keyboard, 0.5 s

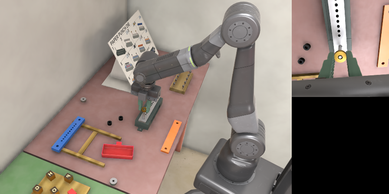R 51 803 869, 0 100 0, 93 0 -37, 23. Base. Camera 908, 5 65 76, 100 -7 0

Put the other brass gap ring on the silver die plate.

> f12 x23
